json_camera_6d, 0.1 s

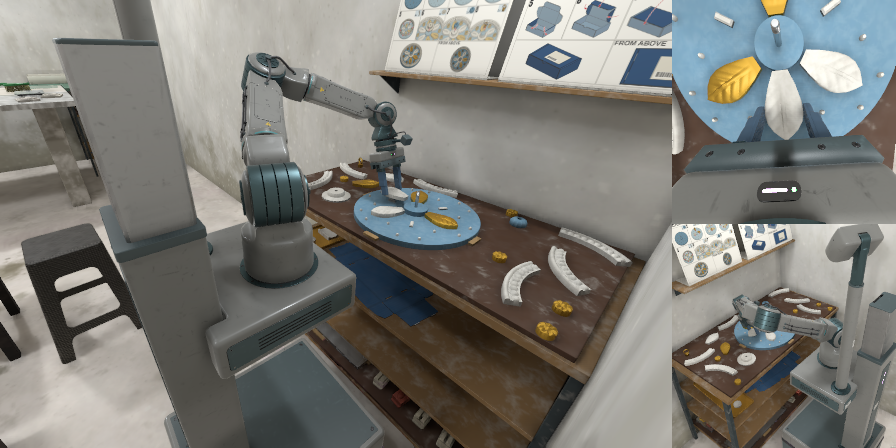R 176 -111 1001, 18 95 27, -76 30 -58, 54. Base. Camera 458, 2 -87 -49
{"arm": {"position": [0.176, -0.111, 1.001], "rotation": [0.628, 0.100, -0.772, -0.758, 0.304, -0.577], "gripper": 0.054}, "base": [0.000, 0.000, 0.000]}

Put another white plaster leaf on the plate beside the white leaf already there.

{"arm": {"position": [0.176, -0.109, 1.003], "rotation": [0.629, 0.100, -0.771, -0.757, 0.304, -0.578], "gripper": 0.044}, "base": [0.000, 0.000, 0.000]}
